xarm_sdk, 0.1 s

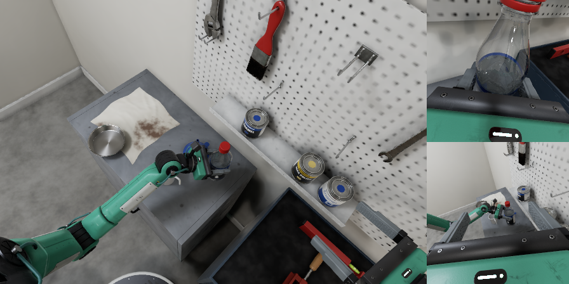R 569 -134 617, 21 92 -32, 97 -24 -5, 110. L 680 182 195, 80 -49 -34, -52 -85 0, 66. Camera 306 2 1090, 40 26 -88, 69 -71 11
right.set_servo_cartesian([569.2, -134.1, 616.9, -171.5, -71.0, 68.0])
right.set_gripper_position(850)
left.set_servo_cartesian([680.3, 182.1, 194.9, -179.8, -70.3, -31.8])
left.set_gripper_position(508)

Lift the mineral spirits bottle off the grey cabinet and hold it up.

right.set_servo_cartesian([568.6, -130.2, 612.4, -172.3, -71.2, 69.0])
left.set_servo_cartesian([675.8, 184.3, 198.0, -179.7, -70.6, -32.4])
left.set_gripper_position(483)
